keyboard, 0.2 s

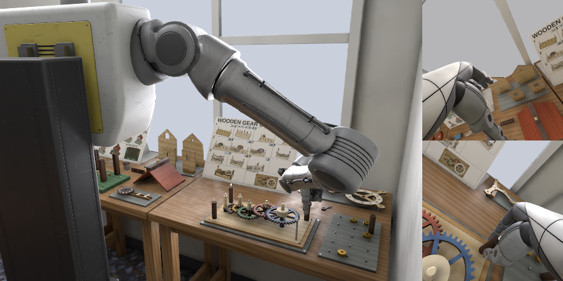R 320 555 1005, -2 100 1, 49 0 87, 7, tips 16 34 134, 17 66 135, 7 49 67, -11 47 60. L -285 237 1385, 0 100 0, -33 0 -94, 104, tips 9 10 133, 25 -112 135, 7 -113 135, -11 -113 131. Base. Camera 607, -1 29 96, 100 2 0

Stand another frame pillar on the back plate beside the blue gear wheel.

R> z8 thumb -1 -5 0 index -1 6 0 middle 0 -1 3 ring 0 0 4
